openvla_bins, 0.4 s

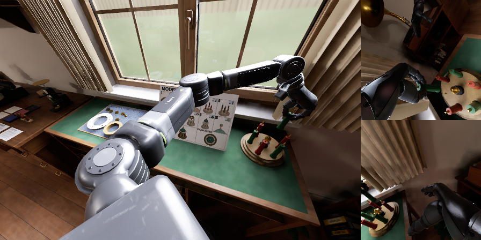R 622 179 324, -44 1 90, 83 -38 41, 96, tips 15 -12 123, 21 106 124, 4 106 125, -13 107 122, -28 104 102. L 460 -18 502, 20 54 82, -82 -37 44, 10, tips 15 -32 124, 24 -56 126, 7 -59 126, -10 -43 56, -22 -41 51. Base. Head 54 41. Camera 583, -5 -73 -68

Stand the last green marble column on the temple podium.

128 128 128 128 128 128 255 128 128 128 128 128 128 128 128 128 128 128 128 128 128 128 138 148 162 128 128 128 0 128 128 128 128 128 128 128 129 128 128 128 128 128 128 128 128 128 128 128 128
